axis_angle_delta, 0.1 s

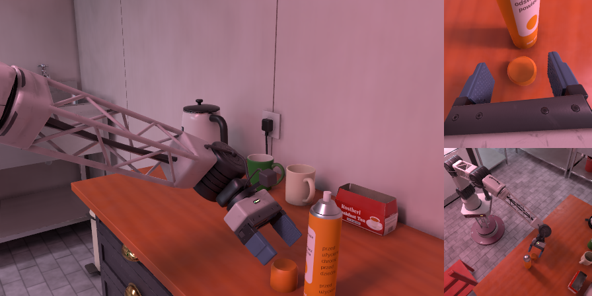R 753 702 78, 70 -42 -58, -51 -86 0, 77. Camera 755 11 467, -15 95 -28, 99 16 0

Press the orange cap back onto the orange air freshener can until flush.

position: 1.4 -0.9 -3.1; gripper: 6.5
